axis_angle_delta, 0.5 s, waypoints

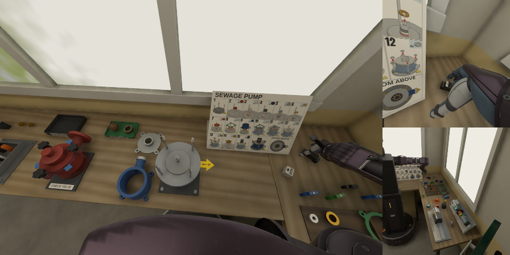R 420 -485 114, 19 15 -97, 61 -79 0, 52, tips 13 -4 105, 13 83 106, 5 37 62, -8 34 55, -18 33 50. Base. Camera 121 2 666, 56 5 -83, 8 -100 0

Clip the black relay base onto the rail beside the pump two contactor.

position: 0.9 -3.5 -1.3; rotation: 0.02 -0.06 -1.00 34.5; gripper: 5.2; thumb: 0.0 -0.1 0.0; index: 0.0 0.0 0.0; middle: 0.0 0.0 -0.1; ring: 0.0 0.0 -0.1; little: 0.0 0.0 0.0
base: 0.0 0.0 0.0
